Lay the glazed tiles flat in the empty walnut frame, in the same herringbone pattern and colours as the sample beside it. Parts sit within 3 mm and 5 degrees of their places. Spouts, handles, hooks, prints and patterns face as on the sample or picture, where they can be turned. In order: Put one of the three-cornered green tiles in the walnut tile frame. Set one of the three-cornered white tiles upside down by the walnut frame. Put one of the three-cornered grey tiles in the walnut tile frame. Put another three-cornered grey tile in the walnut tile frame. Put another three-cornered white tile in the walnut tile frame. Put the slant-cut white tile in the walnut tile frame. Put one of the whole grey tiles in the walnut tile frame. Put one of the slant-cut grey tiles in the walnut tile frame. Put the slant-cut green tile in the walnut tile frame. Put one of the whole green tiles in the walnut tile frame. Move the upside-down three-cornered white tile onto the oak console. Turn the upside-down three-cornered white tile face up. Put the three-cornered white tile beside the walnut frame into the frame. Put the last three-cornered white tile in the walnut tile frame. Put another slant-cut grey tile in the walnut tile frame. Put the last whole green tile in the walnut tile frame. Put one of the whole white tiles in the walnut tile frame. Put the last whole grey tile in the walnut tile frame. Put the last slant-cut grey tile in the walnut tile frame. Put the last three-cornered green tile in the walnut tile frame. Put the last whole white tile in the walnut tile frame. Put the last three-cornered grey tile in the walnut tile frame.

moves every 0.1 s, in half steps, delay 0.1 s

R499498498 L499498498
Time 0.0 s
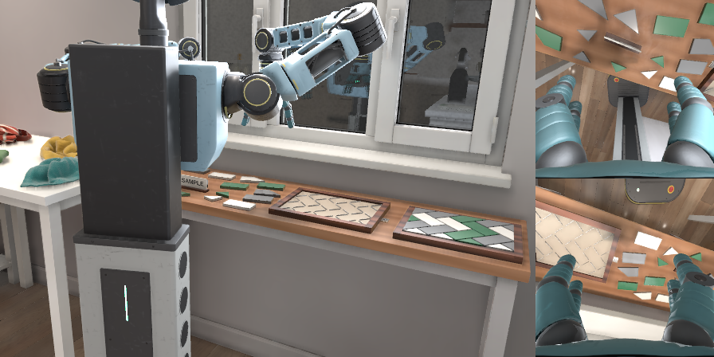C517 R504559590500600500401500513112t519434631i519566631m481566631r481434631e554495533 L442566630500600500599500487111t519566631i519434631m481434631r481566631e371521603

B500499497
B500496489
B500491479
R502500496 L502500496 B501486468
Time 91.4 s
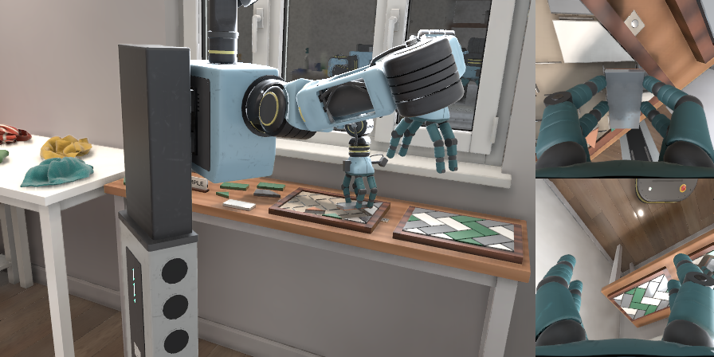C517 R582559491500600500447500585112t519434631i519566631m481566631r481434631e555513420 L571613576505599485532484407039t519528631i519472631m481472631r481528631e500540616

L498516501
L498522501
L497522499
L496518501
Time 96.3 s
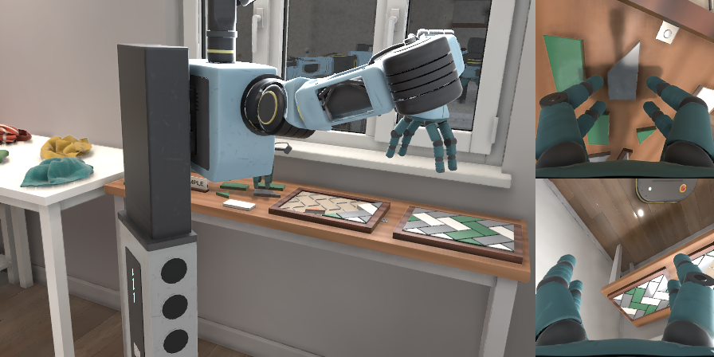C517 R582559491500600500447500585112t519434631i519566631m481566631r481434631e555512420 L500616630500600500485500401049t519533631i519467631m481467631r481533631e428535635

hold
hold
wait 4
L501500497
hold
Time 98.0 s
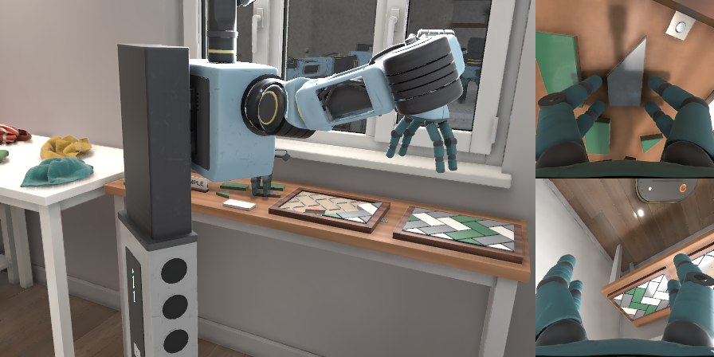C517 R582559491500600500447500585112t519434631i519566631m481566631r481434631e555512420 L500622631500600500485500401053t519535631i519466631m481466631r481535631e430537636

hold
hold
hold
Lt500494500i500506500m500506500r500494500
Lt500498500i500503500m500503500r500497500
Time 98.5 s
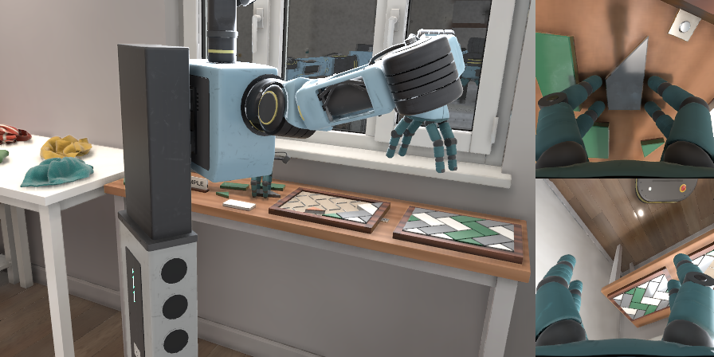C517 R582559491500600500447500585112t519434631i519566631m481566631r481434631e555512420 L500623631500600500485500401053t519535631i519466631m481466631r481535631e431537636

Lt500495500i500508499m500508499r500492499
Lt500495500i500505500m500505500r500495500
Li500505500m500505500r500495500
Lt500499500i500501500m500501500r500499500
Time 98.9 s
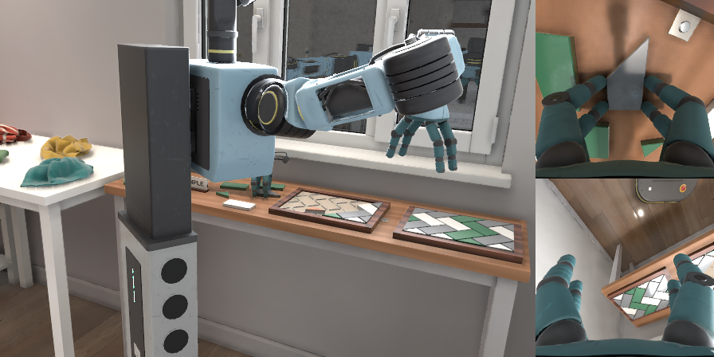C517 R582559491500600500447500585112t519434631i519566631m481566631r481434631e555512420 L500623631500600500485500401041t519529631i519471631m481471631r481529631e431537636

Lt500497500i500507499m500507499r500493499
Lt500494498i500512497m500512497r500488497
Lt500492498i500514497m500514497r500486497
Lt500492498
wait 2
L499492498
L502482499
L511470495499496498500
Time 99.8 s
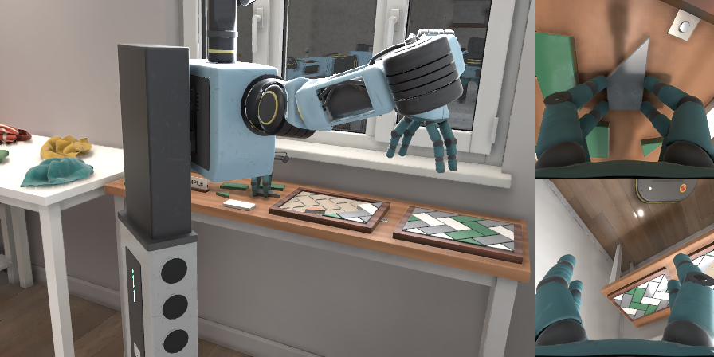C517 R582559491500600500447500585112t519434631i519566631m481566631r481434631e555512420 L500622631500600500485500401039t519528631i519473631m481472631r481528631e430537636

L527460489497492499500
L556458479497486499500
L585462469497482499500
L615470459497480499500e616486518
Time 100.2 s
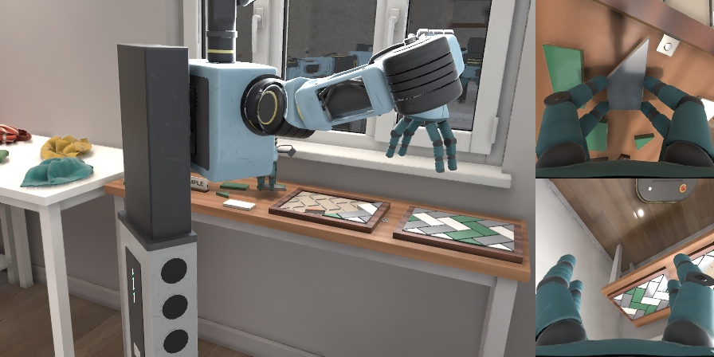C517 R582558491500600500447500585112t519434631i519566631m481566631r481434631e555512420 L508616628500600499492499400039t519528631i519473631m481472631r481528631e437535638

L633478454496478498500
L642486450496478498500
L646494448496476498500
L646496448496478498500
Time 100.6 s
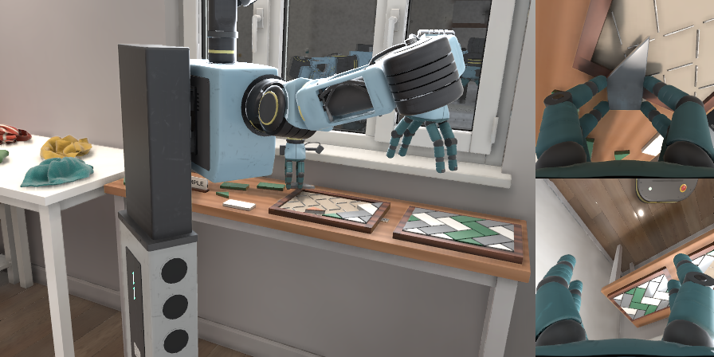C517 R582559491500600500447500585112t519434631i519566631m481566631r481434631e555512420 L532613620500600497505497400039t519528631i519473631m481472631r481528631e461534638

L646498448495478496500
L646498448495478496500
L643498447495476496500
L633496451496476498500
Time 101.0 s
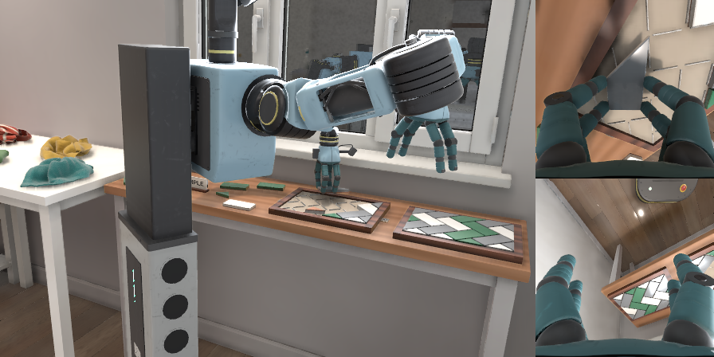C517 R582559491500600500447500585112t519434631i519566631m481566631r481434631e555512420 L558613611501600493519493402039t519528631i519473631m481472631r481528631e485537629

L618494457496478498500
L587494468496482498500
L556496479498488497500
L528498491
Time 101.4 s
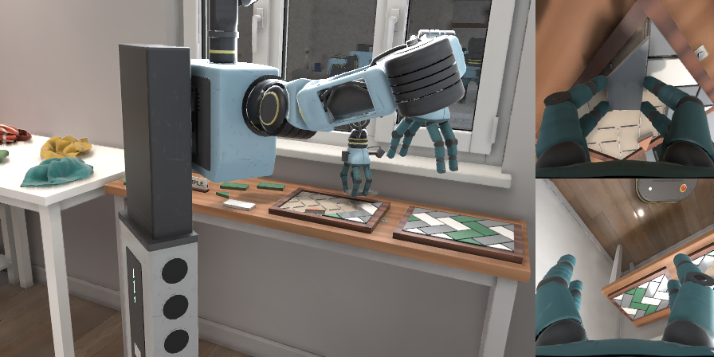C517 R582559491500600500447500585112t519434631i519566631m481566631r481434631e555513420 L575612604502600491530491405039t519528631i519473631m481472631r481528631e499540617

L511498498501496497500
hold
hold
hold
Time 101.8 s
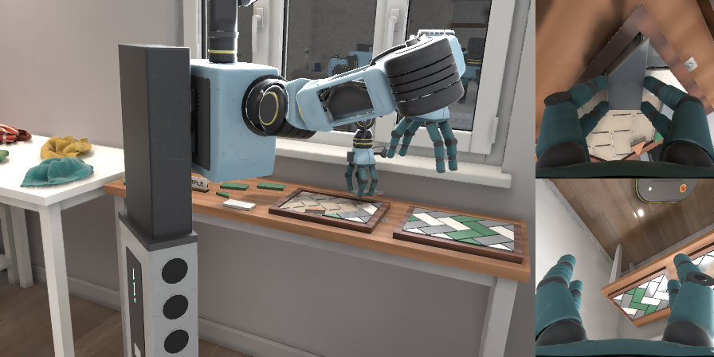C517 R582559491500600500447500585112t519434631i519566631m481566631r481434631e555513420 L577612604503600491531491405039t519528631i519473631m481472631r481528631e501540616

hold
L497500502
L495500503
hold
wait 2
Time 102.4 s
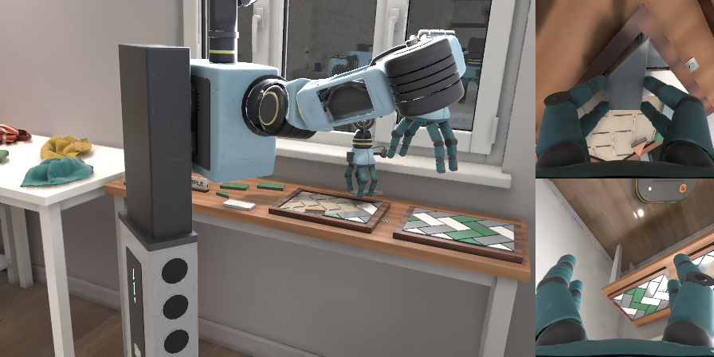C517 R582559491500600500447500585112t519434631i519566631m481566631r481434631e555513420 L577613604503600491531491405039t519528631i519473631m481472631r481528631e500540616

L497506502
L497514502
L497522502
L497524499
L497518499
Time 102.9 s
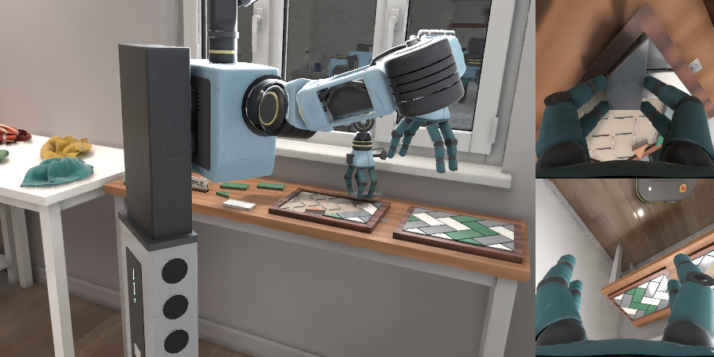C517 R582559491500600500447500585112t519434631i519566631m481566631r481434631e555513420 L576615604503600491531491406039t519528631i519473631m481472631r481528631e501542615

L497512499
hold
hold
hold
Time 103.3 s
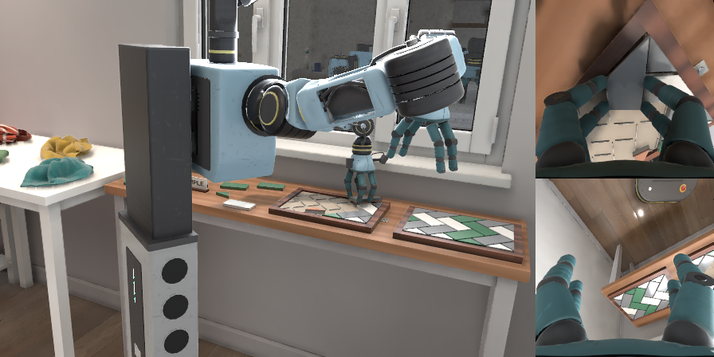C517 R582559491500600500447500585112t519434631i519566631m481566631r481434631e555513420 L576618604503600491531491406039t519528631i519473631m481472631r481528631e501543615

L497500499t500495499i500510498m500510498r500490498
Lt500498499i500503499m500503499r500497499
Lt500501500i500499500m500499500r500501500
Lt500503500i500497500m500497500r500503500
Lt500504500i500496500m500496500r500504500
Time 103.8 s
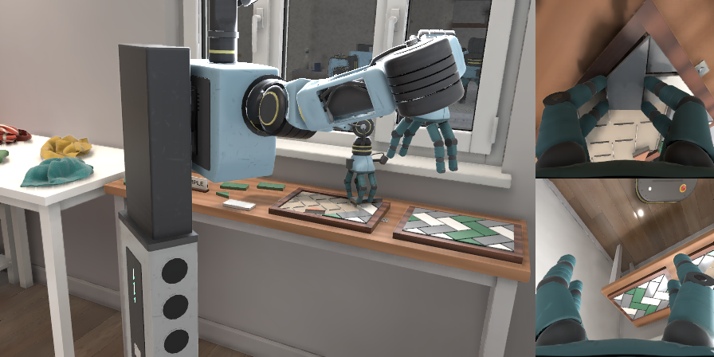C517 R582559491500600500447500585112t519434631i519566631m481566631r481434631e555513420 L577618604503600491531491406043t519530631i519471631m481471631r481530631e501543615

L497498502i500497500m500497500r500503500
Lt500501500m500497500
Li500498500
Lt500500501
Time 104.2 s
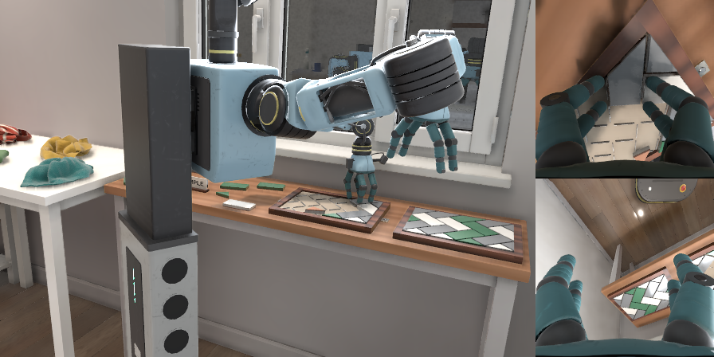C517 R582559491500600500447500585112t519434631i519566631m481566631r481434631e555513420 L577618604503600491531491405049t519533631i519467631m481467631r481533631e501543615

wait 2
L497492499
L496484501500498500500
L483470504500492500500
L468460510498484501500e474470532
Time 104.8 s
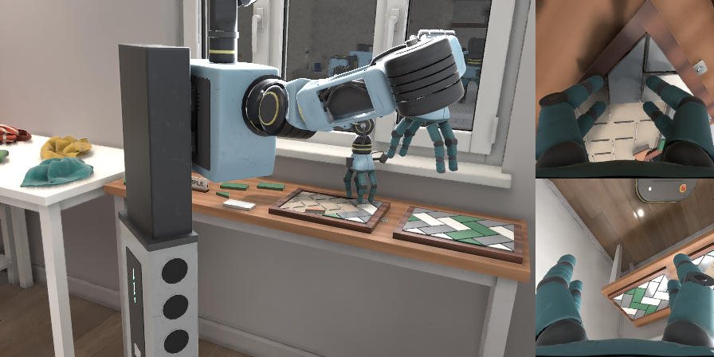C517 R582559491500600500447500585112t519434631i519566631m481566631r481434631e555513420 L576616604503600491533491406049t519533631i519467631m481467631r481533631e500542616

L437458518499472503500
L406462529501460504500
L376472538501452504500
L357480541499450506500
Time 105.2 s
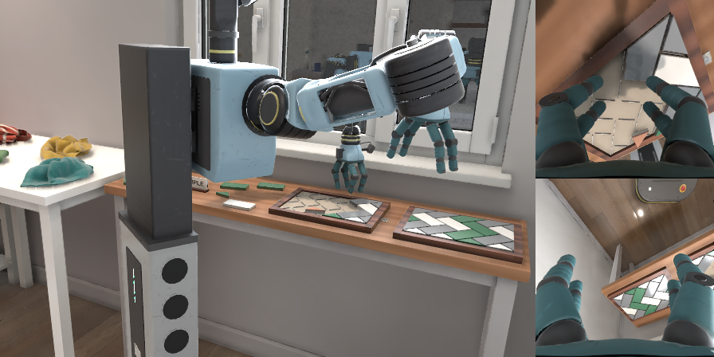C517 R582559491500600500447500585112t519434631i519566631m481566631r481434631e555513420 L563609609503600493551492415049t519533631i519467631m481467631r481533631e488535627

L346488543499450506500
L343494543499448506500
L340498542500448507500
L342500541500448507500
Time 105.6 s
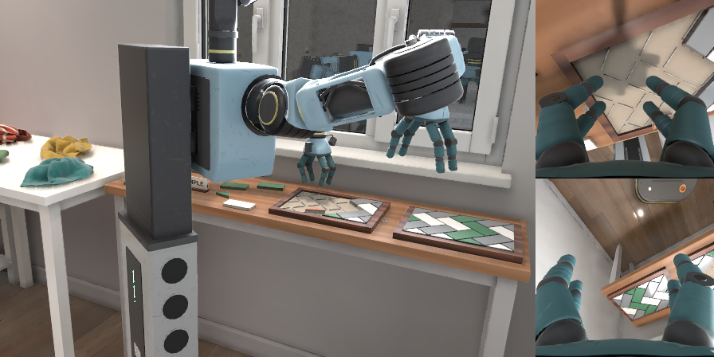C517 R582559491500600500447500585112t519434631i519566631m481566631r481434631e555513420 L537608616504600494575493434049t519533631i519467631m481467631r481533631e463533638

L342500541500450507500
L341500540500448507500
L341500540500448507500
L342500537499448506500
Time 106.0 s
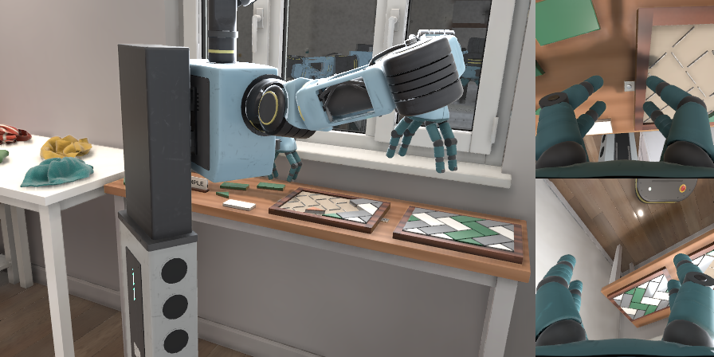C517 R582559491500600500447500585112t519434631i519566631m481566631r481434631e555512420 L510608624503600495591495460049t519533631i519467631m481467631r481533631e435534637

L342502537499450506500
L342502537499450506500
L340502535500448507500e355522400
L340500535502448506500
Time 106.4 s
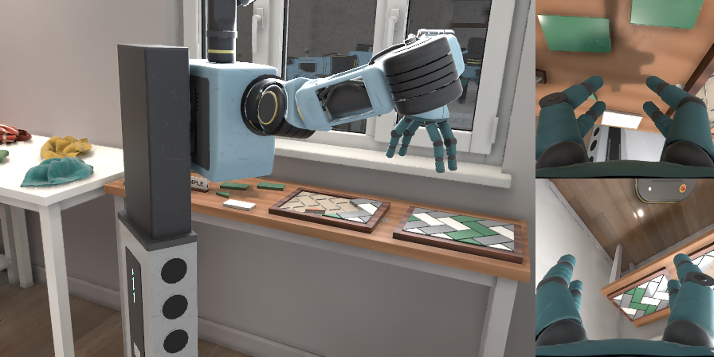C517 R582559491500600500447500585112t519434631i519566631m481566631r481434631e555512420 L483608630503600495599497489049t519533631i519467631m481467631r481533631e407536624

L341500532502448506500
L341500532502448506500
L340500531502448506500e425502374
L340500531502450506500e438500375
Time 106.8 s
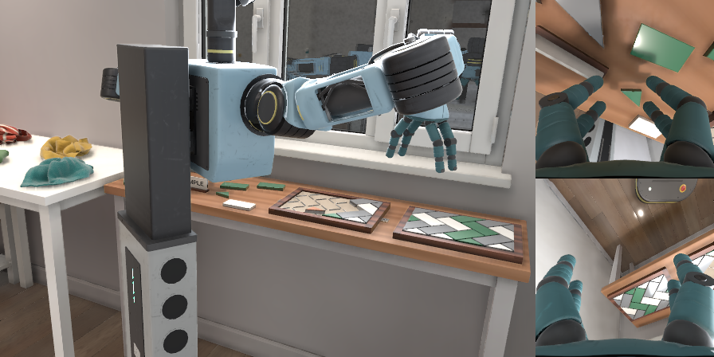C517 R582559491500600500447500585112t519434631i519566631m481566631r481434631e555512420 L456608636502600497598499520049t519533631i519467631m481467631r481533631e389538602

L339500529501450504500e452496383
L339502529501448504500e467480401
Re501500502 L338502527501448504500e480442424
L338502527502448503500e491410448
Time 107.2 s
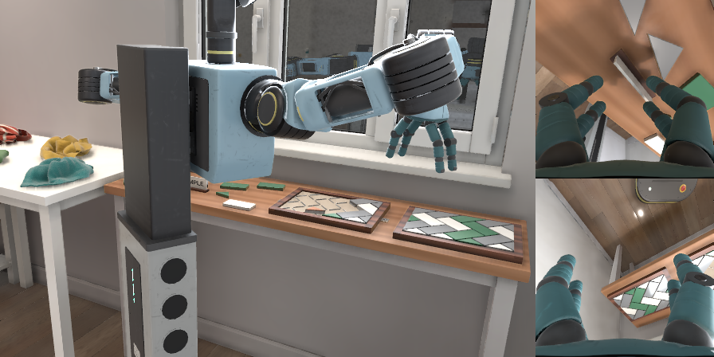C517 R582558491500600500447500585112t519434631i519566631m481566631r481434631e555512420 L430608641502600497588500548049t519533631i519467631m481467631r481533631e382536584

L338508527503448505500e502396474
L340514528503448505500e511402495
L353526525503450505500e517422518
L368536522502452503500e518442531
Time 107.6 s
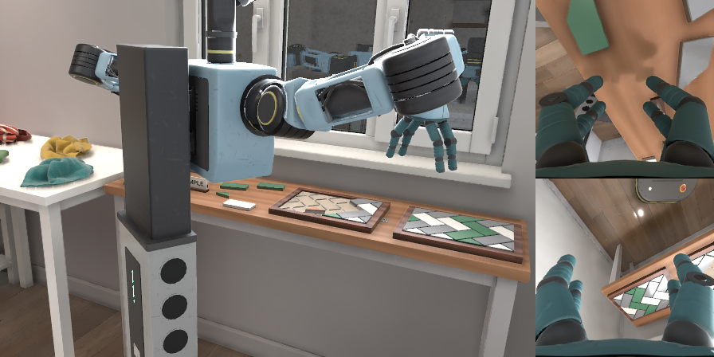C517 R582559491500600500447500585112t519434631i519566631m481566631r481434631e555512420 L403611646501600498569500573049t519533631i519467631m481467631r481533631e383519582

L399536515502460503500e516464535
L430528511502470503500e511484527
L465518505502482503500
hold
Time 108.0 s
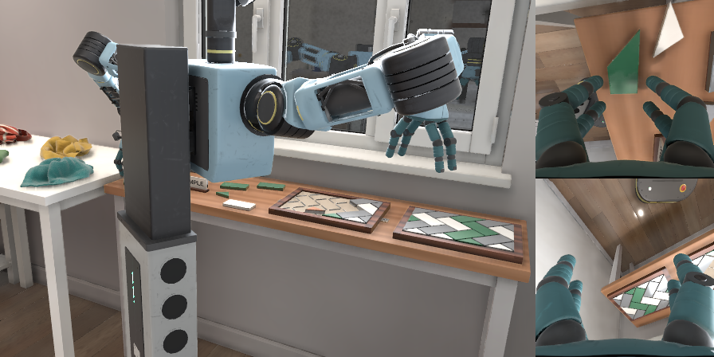C517 R582559491500600500447500585112t519434631i519566631m481566631r481434631e555512420 L389616648500600499553500585049t519533631i519467631m481467631r481533631e385516587

hold
L499500498
hold
Lt500502500i500498500m500498500r500502500
L500510500
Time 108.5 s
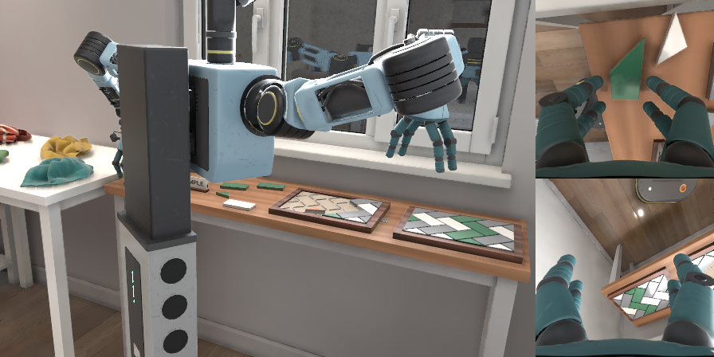C517 R582558491500600500447500585112t519434631i519566631m481566631r481434631e555512420 L388616648500600500552500585050t519533631i519467631m481467631r481533631e385515587

L500522500
L501530502
L500532500
L500526500
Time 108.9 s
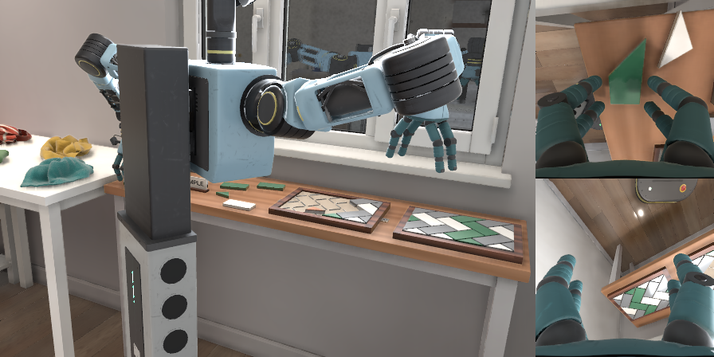C517 R582558491500600500447500585112t519434631i519566631m481566631r481434631e555512420 L388621649500600500552500585053t519534631i519465631m481465631r481534631e386517589

L502520499
L500510500502500499500
hold
L499500498
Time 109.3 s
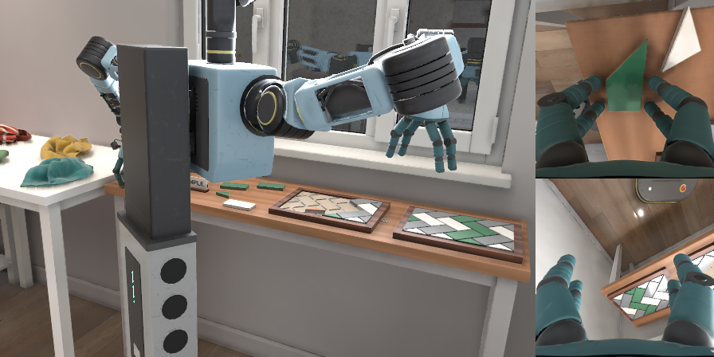C517 R582559491500600500447500585112t519434631i519566631m481566631r481434631e555512420 L388623649500600500552500585053t519534631i519465631m481465631r481534631e386519590

hold
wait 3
L502498499
L503498498
hold
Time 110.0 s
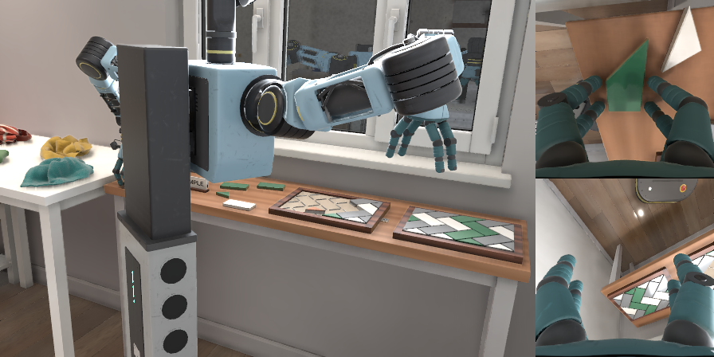C517 R582558491500600500447500585112t519434631i519566631m481566631r481434631e555512420 L388623649500600500552500585053t519534631i519465631m481465631r481534631e386519590

L501500497
L501500497
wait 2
Lt500490500i500510500m500510500r500490500
Lt500496500i500505500m500505500r500495500
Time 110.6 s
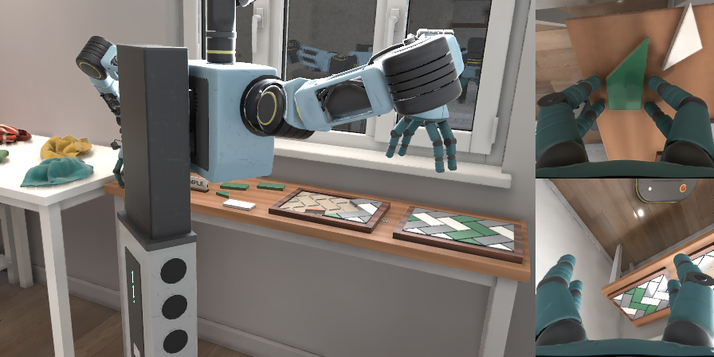C517 R582559491500600500447500585112t519434631i519566631m481566631r481434631e555512420 L389623648500600500552500585049t519533631i519467631m481467631r481533631e386518590

Lt500496499
Lt500499499
Lt500495499i500506499m500506499r500494499
Lt500492499i500511498m500511498r500489498
Lt500490498i500515497m500514497r500486497
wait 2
